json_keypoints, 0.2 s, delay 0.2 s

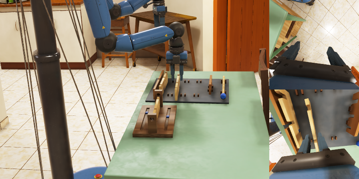R 453 -221 82, 0 0 -100, 92 -39 0, 28. L 556 358 208, 0 0 -100, 0 100 0, 94. Base. Camera -169 -1976 705, 22 91 -34, 97 -25 -6
{"right": {"points": [453.1, -221.1, 202.0, 430.6, -211.3, 82.0, 474.9, -230.3, 81.9]}, "left": {"points": [555.6, 358.4, 327.6, 555.5, 415.3, 207.6, 555.5, 301.3, 207.6]}, "base": [0.0, 0.0, 0.000]}

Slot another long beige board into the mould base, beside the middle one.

{"right": {"points": [454.4, -220.1, 174.7, 431.8, -210.8, 54.8, 476.5, -230.3, 54.7]}, "left": {"points": [555.6, 358.2, 327.6, 555.5, 415.2, 207.6, 555.5, 301.2, 207.7]}, "base": [0.0, -0.1, 0.000]}
